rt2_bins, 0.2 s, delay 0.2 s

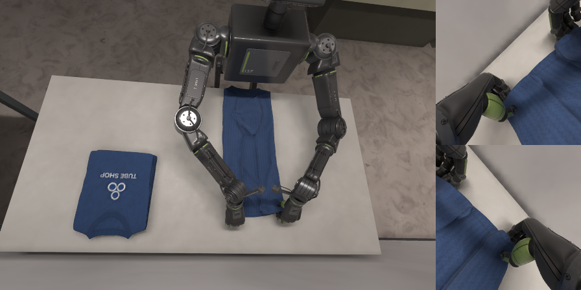R 653 -74 817, -12 -3 -99, 97 22 -12, 19, tips 15 28 124, 21 63 125, 4 61 125, -13 62 121, -28 65 109. L 640 130 817, -13 2 -99, -98 12 13, 22, tips 15 -28 124, 21 -66 125, 4 -64 125, -13 -61 122, -28 -65 109. Base. Camera 644 -238 1740, -31 9 -95, 0 100 10

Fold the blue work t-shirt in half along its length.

0 126 128 128 128 128 128 242 128 130 128 128 126 128 128 125 128 128 125 128 128 125 128 126 128 128 128 129 128 231 128 126 128 128 130 128 128 130 128 128 131 128 128 131 128 128 128 128
